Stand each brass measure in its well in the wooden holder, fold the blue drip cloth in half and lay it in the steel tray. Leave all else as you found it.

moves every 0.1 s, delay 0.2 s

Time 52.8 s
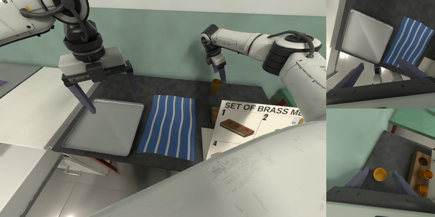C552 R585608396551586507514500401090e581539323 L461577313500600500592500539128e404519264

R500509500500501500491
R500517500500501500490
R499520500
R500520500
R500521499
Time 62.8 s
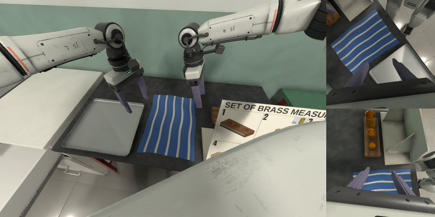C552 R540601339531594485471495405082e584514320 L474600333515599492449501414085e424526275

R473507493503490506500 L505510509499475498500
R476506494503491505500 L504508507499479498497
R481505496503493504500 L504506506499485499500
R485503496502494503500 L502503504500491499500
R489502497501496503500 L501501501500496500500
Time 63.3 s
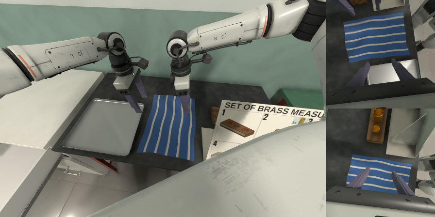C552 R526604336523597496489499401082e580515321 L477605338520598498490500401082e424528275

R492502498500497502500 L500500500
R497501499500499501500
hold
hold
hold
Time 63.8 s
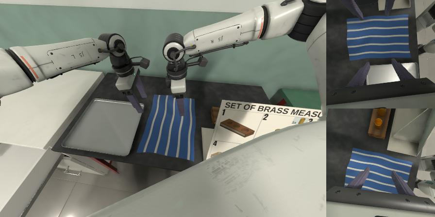C552 R523605335521598498493500400082e579515322 L477605338520598499494500400082e424528275

B500500492
B500500477
B500500464
L502500500 B500500463
R501500500 B500500475
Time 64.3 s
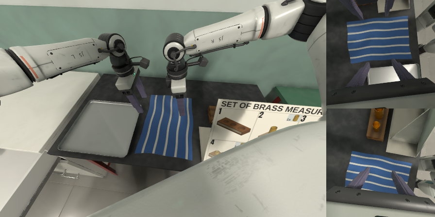C552 R523605335521598498493500400082e579515322 L477605338521598499493500400082e424528275

L499500500
R498500500
hold
L500500500
hold
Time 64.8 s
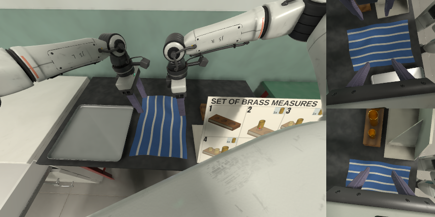C552 R523605335521598498493500400082e579515322 L477605338520598499493500400082e425528275

hold
hold
R501512500 L501512499
R502525499 L502525498
R502539499500499500500 L503539498500499500500
R502547499 L502547498
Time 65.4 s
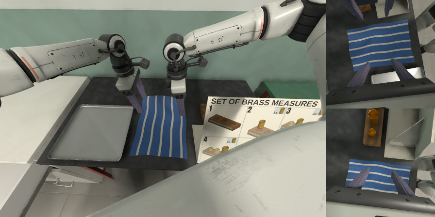C552 R523609335521598498493500400082e578518323 L477609338520598499493500400082e425531276

R503546499500499500500 L502546497500499500500
R502538500 L501539498
R501530500e492513503 L501530499
R500523500 L500523500
R500515500 L500516500
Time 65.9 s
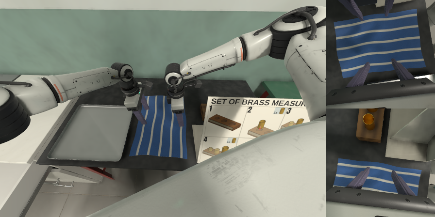C552 R524631334521598498495499400082e574528325 L478631336521598499495500400082e428543276

R500510500 L500511500
R500505500 L500505500
hold
hold
hold
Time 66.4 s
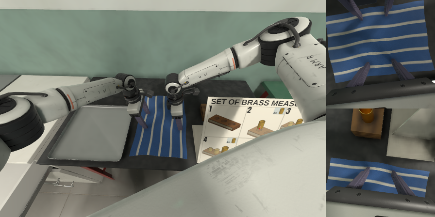C552 R524638334521598499495500400082e573531325 L478638336520598499495500400082e429547276

R500501500 L500502500
R500502500 L500503500
L501505500
R500502500500500500500
R500503500
R500503500500500500490 L500504500500500499490
R500503500500500500490 L500504500500500499490
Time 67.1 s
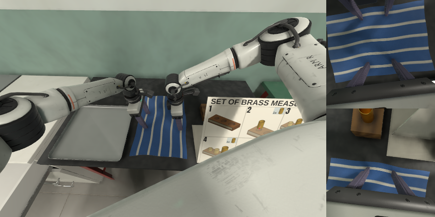C552 R524638335521598499495500400082e573531326 L478638337520598499495500400082e429547276

R499503500500500500490 L499504500500500500490
R498503500 L498504500
R498503501500500500490 L498505500500500500490
R497503501500500500490 L497505501500500500490
R497503500500500500490 L496505501500500500490
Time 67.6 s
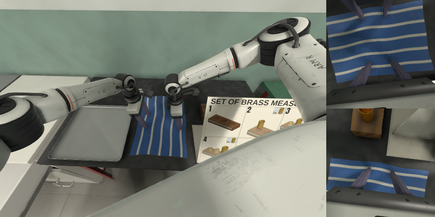C552 R524638334521598499495500400064e572532326 L478638337521598499495500400073e429547276

R497503501500500500490
R496504501500500501490 L496505500500500500490
R497504501500500501490 L495505500500500501490
R496504501500500501490 L494505501500500501490
R496503501500500500490
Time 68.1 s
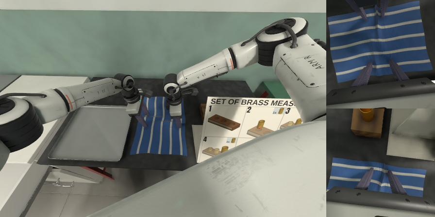C552 R523638335521598499495500400054e571532326 L478638337522598499495500400063e428547276

R497503500500500500490 L493505501
R496504500500500501490 L493506501
R497504501500500501490 L493506501500500501490
R496504501500500500490 L494506500500500501490
R497504501500500500490 L493506501500500501490
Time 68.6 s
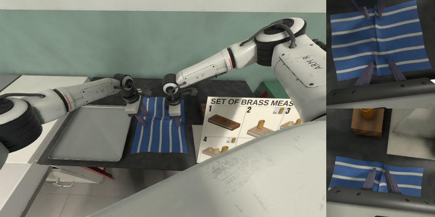C552 R522638335521598499495500400026e570532326 L477638337522598499495500400052e427547276

R497504501500500501490 L495506501500500501490
R499504501500500500492 L495506501500500501490
R499504501500500500492 L496506500500500501490
L496506500500500501490
L497506500500500501490
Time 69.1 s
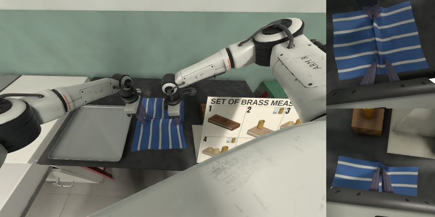C552 R521638335521598499495500400009e569532326 L476638337522598499495500400027e427547276

L497506501500500501490
R500502500 L498504500500500501491
R500494500 L498496500499500501492
R501484501 L498486500499500501500
R501475501500500500495 L499475500500500501495
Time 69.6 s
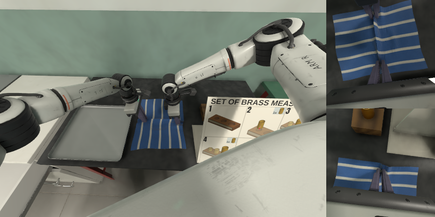C552 R521637334521598499495500400007e570531326 L475637336521598499495500400005e427546275

R501472499 L500471500
R501475500 L500474500
R500480500 L500480500
R500489500 L500489500
hold
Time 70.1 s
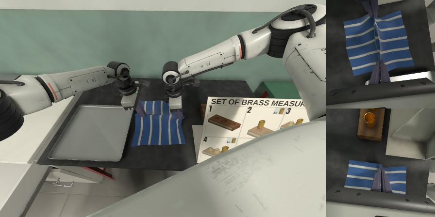C552 R522624334520598499495500400003e574525324 L475624337520598499495500400003e424538275

hold
hold
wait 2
R500490500500500505500 L501490500500500504500
R499479500500500509500 L501478500501500508500
R500468500501501512500 L501466500501500512500
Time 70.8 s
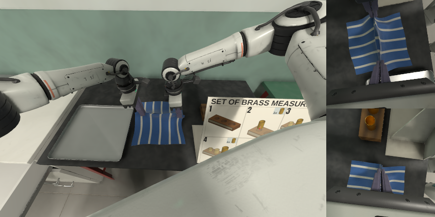C552 R522623334520598499495500400003e577524324 L475623336519598499495500400003e425536276

R500461500501501514500 L500461499501500514500
R500457500500500515500 L500458500501500515500
R499457499500500514500e537492479 L499457499500500515500
R495458496501500514500e530493480 L494457496500500515500
R487461492501500514500e522496484 L486461491501500514500
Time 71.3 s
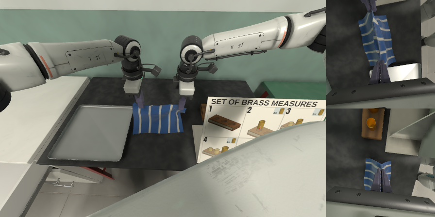C552 R521603334495600500495500400003e598519315 L475603337496600501495500400003e435521277

R474474484500499509500e500493498 L473474483501499509500
R462488477 L460488476500499504500
R455497474 L453497473
R454500472 L453501472
R456501472e456487515 L455502471
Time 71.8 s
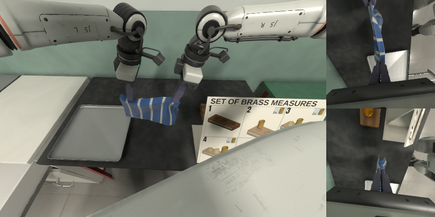C552 R508588326479598501495500400003e594514315 L463588328479598502495501400003e424508271

R456500472e454487512 L455501471499499500500
R455500473e452489510 L454501471
R455501472500499500500e450491507 L454501472
R455501473e449492503 L455501472
R455501472 L455501471499499501500
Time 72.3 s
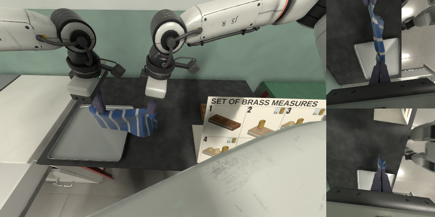C552 R484588311479598501496500400003e568507321 L438588312480598502496501400003e400505255

R455501472 L455501471
R455501472 L455500472e472501462
R455501473 L455500472e475502460
R456502473 L456501473e477506460
R458505478500499501500 L458505478e481510465
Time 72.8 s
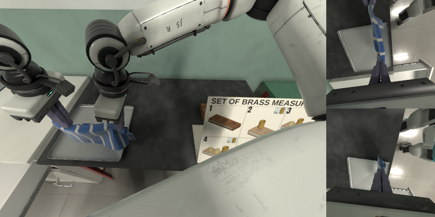C552 R460588295479598501496500400003e540505318 L414588296480598501497501400003e384506234

R462510487 L462510486e487511474
R477518503 L476517503
R491524519500500500500 L491523519
R499527527 L499526527500499502500
R501528529 L501526528
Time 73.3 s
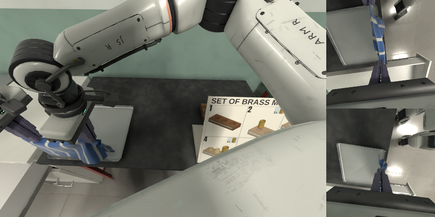C552 R442593290479598500497500400003e525510315 L396594291480598500497500400003e379511226

R502527528 L501526527
R502527528 L501526527
R502527528 L501526527
R502528529 L501525528
R502528529 L501525528
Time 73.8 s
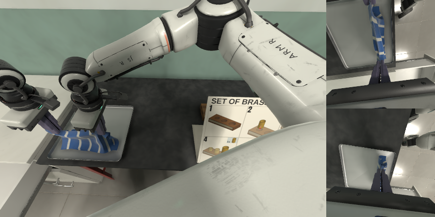C552 R442607304479598500498499400003e527521318 L396608305479598500498499400003e384518242

R502528528 L501525527
R502527528 L501526527
R502527528 L500526527
R502527528 L500525527
R502527528 L501524527
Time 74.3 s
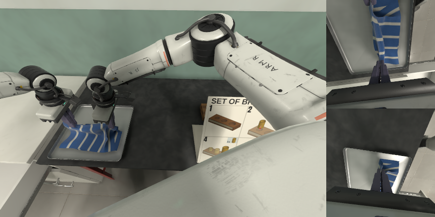C552 R442621319479598500497499400003e527532319 L397622320479598500498499400003e392528255

R502522527 L501520526
R502517526 L500514525
R502511524 L500509523
R502507520 L500506519
R502505511 L500503511
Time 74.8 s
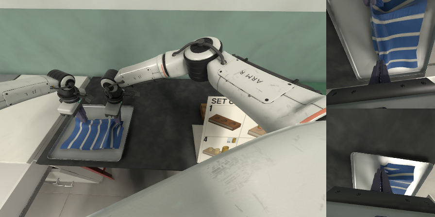C552 R442632333479598500497499400003e525541318 L397633334479598500498499400003e404539266

hold
R500501500
L498500500
R500501500500500500513 L499500501500500499513
R501501503 L499500503
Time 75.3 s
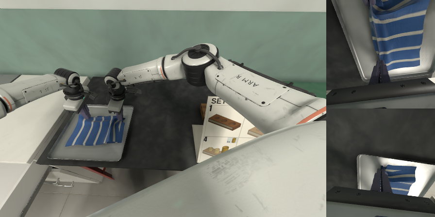C552 R443634337479598500497500400003e525542318 L397634338479598501498500400003e407541268

R501501506500500500530 L498499507500500500530
R501501508 L499499509
R500499509500500500540 L500499509500501500539
R499497508501500500526 L501498509
R500496508 L501496509500500500500
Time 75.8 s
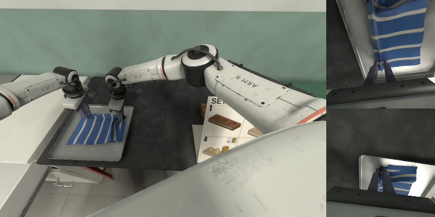C552 R443634340479598500497500400035e525543317 L396634341480598501498500400043e412543269

R500492510 L501492509
R500486511500500500507 L500487510500500500508
R500481509 L500481509
R500477506500500500529 L501478507500500500528
R500469502 L500469503
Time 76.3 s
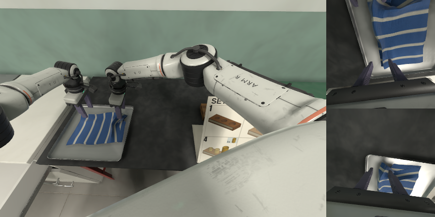C552 R443629345479598501497500400057e524541317 L397629346480598501497500400058e420544273

R500460497500500500537 L500459497500500501537
R500453495e506468503 L498453494
R500453493500500500521e506468501 L499453493500500500522
R500461494e504477500 L500461494
R500472496 L500472496
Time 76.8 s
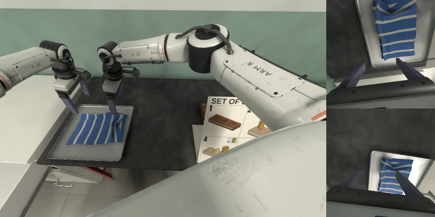C552 R443609344479598501497501400124e527527319 L396609346479598501497500400125e412530270

R500484498 L500484498
hold
R500500500
hold
R500501500499500500482
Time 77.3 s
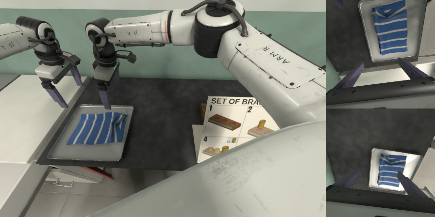C552 R443598343479598501497501400128e528523319 L396598344479598501497500400128e410525269

R500508499499500501500
R501517499500500503460
R503529499501500506460
R503540498500500508460
R503543497500500509460
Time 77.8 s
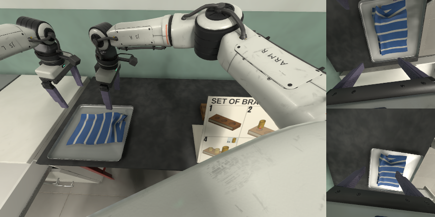C552 R443603343476597501497500400092e532526321 L396598344479598501497500400128e410525269

R502539497500500508479 L500500500
R502531498500500505500
R501525499500500503500
R500521500
R500521500
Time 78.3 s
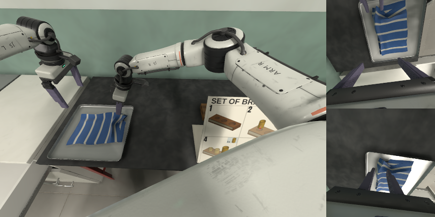C552 R445623341464593501497500400043e538538323 L396598344479598501497500400128e410525269

R500519500
R501518500
R500512501
R500505500
hold
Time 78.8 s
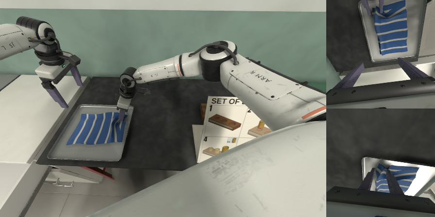C552 R445634341463593500497499400043e537544322 L396598344479598501497500400128e410525269

R500499500500500500460
R500500500500500500460
R500500500500500500460
R500500500500500500469
hold
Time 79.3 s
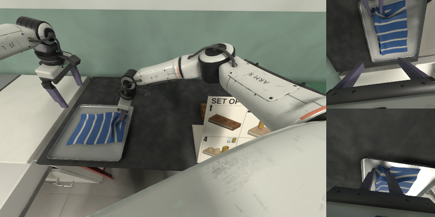C552 R445634341463593501497500400020e537544322 L396598344479598501497500400128e410525269

hold
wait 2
R500498502500499497500
R500496504500498494500
R500494505500498492500
R500495507501498491500
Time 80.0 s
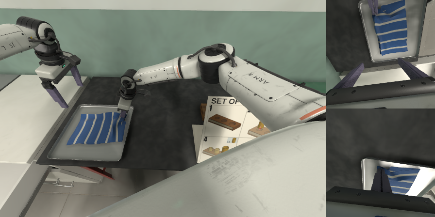C552 R445634342466594500498499400003e534543322 L396598344479598501497500400128e410525269

R500499508501498492500
R500502507500498493500
R499505506500499494500
R499505506501499495500
hold
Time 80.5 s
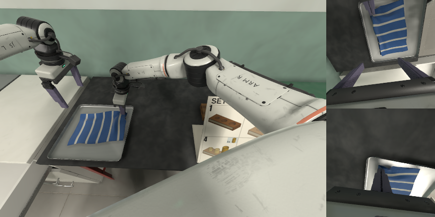C552 R445633345480598499502499400003e523544316 L396598344479598501497500400128e410525269

R500501501
hold
hold
R500499503499500500510
R500498505499500500521
